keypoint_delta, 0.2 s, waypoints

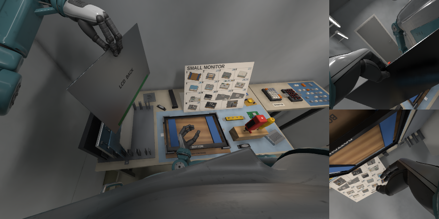R 162 567 266, 77 -7 63, -57 36 74, 24, tips 15 28 125, 21 66 126, 4 67 125. L -156 184 349, 35 92 -14, -90 38 21, 0, tips 15 -41 124, 21 -52 126, 6 -54 125. Base. Head -16 54. Camera 714, 0 81 58, 100 0 0

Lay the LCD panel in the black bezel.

R499538457412388536400400531t500500500i500500500m500500500 L504548433541477472535469466t505466481i497526486m499512494 B499500500 E498499
